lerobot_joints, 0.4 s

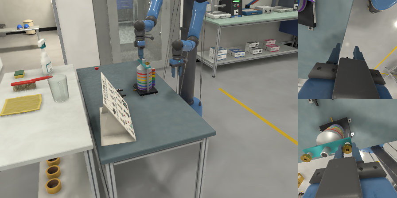R joints -27 54 50 0 -104 61, 642 69 238, -1 0 -100, -57 -82 0, 28. L joints 13 20 88 0 -109 -126, 539 319 122, 0 0 -100, -91 40 0, 44. Torso joints 723. Base. Camera 1894 1247 822, -66 -58 -48, -65 76 -2
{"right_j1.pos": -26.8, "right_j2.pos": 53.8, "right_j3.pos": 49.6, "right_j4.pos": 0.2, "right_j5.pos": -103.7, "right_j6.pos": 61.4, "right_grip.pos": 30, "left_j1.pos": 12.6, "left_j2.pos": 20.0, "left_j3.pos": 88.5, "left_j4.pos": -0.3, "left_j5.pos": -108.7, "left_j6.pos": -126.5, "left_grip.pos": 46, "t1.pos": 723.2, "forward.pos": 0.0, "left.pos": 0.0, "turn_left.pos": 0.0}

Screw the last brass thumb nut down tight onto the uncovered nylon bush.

{"right_j1.pos": -26.8, "right_j2.pos": 54.1, "right_j3.pos": 49.1, "right_j4.pos": -0.2, "right_j5.pos": -103.2, "right_j6.pos": 112.3, "right_grip.pos": 24, "left_j1.pos": 12.6, "left_j2.pos": 20.1, "left_j3.pos": 88.3, "left_j4.pos": -0.3, "left_j5.pos": -108.6, "left_j6.pos": -126.5, "left_grip.pos": 46, "t1.pos": 723.2, "forward.pos": -0.1, "left.pos": -0.1, "turn_left.pos": 0.0}
